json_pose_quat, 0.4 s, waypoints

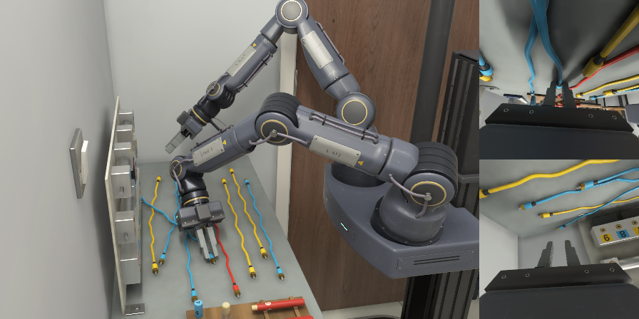R 591 -345 124, 72 4 -70, 7 99 13, 23. L 519 69 16, -17 69 -70, -97 -23 0, 11. Base. Camera 617 1055 727, -15 -89 -42, -99 17 0
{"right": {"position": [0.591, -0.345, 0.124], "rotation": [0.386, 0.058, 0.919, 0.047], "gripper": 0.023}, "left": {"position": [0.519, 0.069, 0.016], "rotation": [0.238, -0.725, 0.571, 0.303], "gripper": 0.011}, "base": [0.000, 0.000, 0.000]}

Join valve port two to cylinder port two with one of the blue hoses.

{"right": {"position": [0.598, -0.330, 0.100], "rotation": [0.421, 0.092, 0.902, 0.007]}, "left": {"position": [0.485, 0.052, 0.045], "rotation": [0.259, -0.678, 0.627, 0.281], "gripper": 0.000}}
